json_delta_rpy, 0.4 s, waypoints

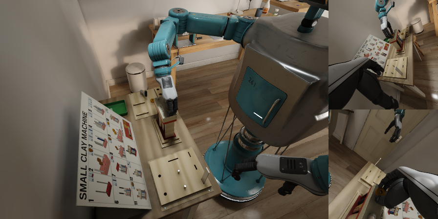R 490 -84 196, 0 0 -100, 15 99 0, 20, tips 15 29 124, 24 64 124, 7 64 125. L 400 280 252, 1 0 -100, -69 72 0, 84, tips 15 3 124, 21 -96 125, 4 -96 125. Base. Camera 658 340 667, -22 -65 -72, -94 35 -3

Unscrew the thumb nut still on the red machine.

{"right": {"position": {"x": -0.7, "y": 1.1, "z": 2.0}, "rotation": {"roll": 0.0, "pitch": -0.1, "yaw": 41.2}, "grip": 0.23, "thumb": {"thumb_x": -0.3, "thumb_y": -1.3, "thumb_z": 0.1}, "index": {"index_x": -0.1, "index_y": 1.2, "index_z": 0.0}, "middle": {"middle_x": -0.2, "middle_y": 0.9, "middle_z": -0.1}}, "left": {"position": {"x": 0.0, "y": 0.6, "z": 0.2}, "thumb": {"thumb_x": 0.1, "thumb_y": 0.0, "thumb_z": 0.0}, "index": {"index_x": 0.0, "index_y": 0.2, "index_z": 0.0}, "middle": {"middle_x": 0.0, "middle_y": -0.2, "middle_z": 0.0}}, "base": {"forward": -0.1, "left": 0.1, "turn_left": 0.0}}
